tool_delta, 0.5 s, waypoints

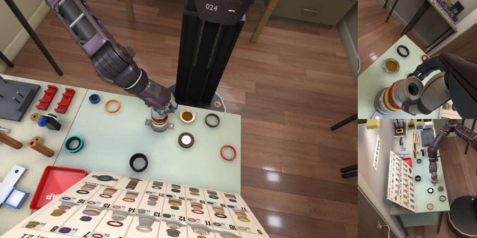R -19 495 292, 1 100 0, 99 -1 -17, 48, tips 12 9 104, 20 70 106, 5 70 106, -8 34 56, -18 33 49. Base. Camera 621, 7 89 45, 100 -8 0

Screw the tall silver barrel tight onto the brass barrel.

R499499501501500502491t500505500i500495500m500495500l500500500 B500500500
